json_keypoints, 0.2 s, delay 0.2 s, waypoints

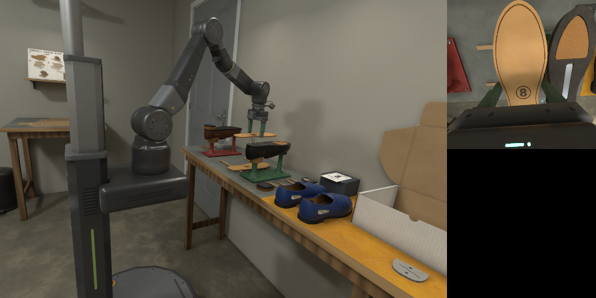R 609 39 200, 1 1 -100, 0 -100 -1, 85. Base. Camera -184 -858 394, 54 81 -24, 84 -54 8
{"arm": {"points": [607.8, 37.5, 319.5, 608.8, 91.1, 200.0, 608.6, -13.9, 199.0]}, "base": [0.0, 0.0, 0.000]}

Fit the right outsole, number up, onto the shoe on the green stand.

{"arm": {"points": [606.8, -50.6, 330.0, 605.2, -0.9, 209.8, 608.2, -101.1, 210.1]}, "base": [0.0, -0.1, 0.000]}
